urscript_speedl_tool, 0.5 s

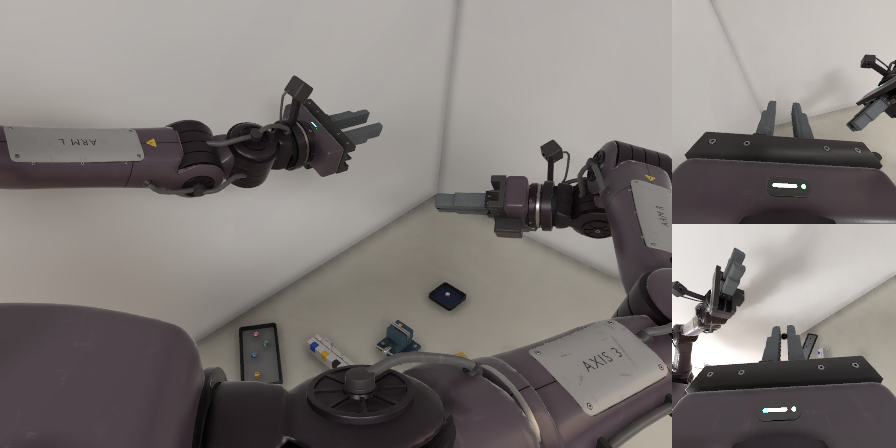R 156 459 684, -91 20 37, 38 76 52, 9. L 41 363 759, 77 10 63, 57 31 -76, 22. Camera 763, -1 59 81, 100 2 0

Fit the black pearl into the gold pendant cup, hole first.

speedl(in_tool([-0.055, 0.049, 0.029, -0.29, -0.49, -0.43]), a=5) # right
rq_move(255) # right
speedl(in_tool([0.000, -0.001, 0.000, 0.00, 0.00, 0.00]), a=5) # left
rq_move(204) # left
